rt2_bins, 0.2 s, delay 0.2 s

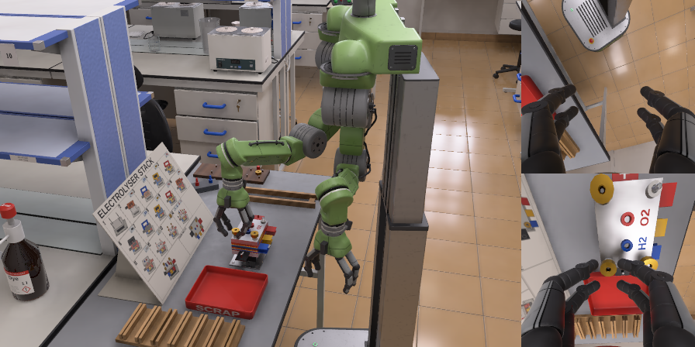R 399 127 124, 2 7 -100, -97 25 0, 26, tips 18 -21 147, 18 21 146, -18 21 146, -18 -21 146. L 113 348 131, 0 0 -100, -83 56 0, 93, tips 18 54 147, 18 -54 147, -18 -55 146, -18 55 147. Base. Camera 180 1517 1076, 8 -88 -48, -100 -8 -4

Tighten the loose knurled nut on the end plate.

0 127 129 128 128 128 138 201 128 128 128 128 128 128 128 128 128 128 128 128 128 128 128 128 128 128 67 128 128 128 128 128 128 128 128 128 128 128 128 128 128 128
